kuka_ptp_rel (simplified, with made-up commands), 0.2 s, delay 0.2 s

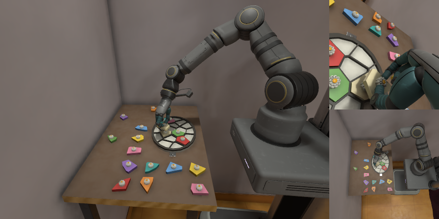R joints 68 43 50 109 9 38 -94, 453 -74 901, 0 -1 -100, 50 86 0, 6, tips 15 25 91, 15 50 92, 5 36 58. Torso joints 578. Base. Camera 383 513 1289, 9 -88 -47, -99 -10 -1

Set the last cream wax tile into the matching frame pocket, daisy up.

PTP_REL {A1 -0.89, A2 1.41, A3 -0.53, A4 0.53, A5 -1.45, A6 -0.05, A7 -1.67}
GRIP(0.0)
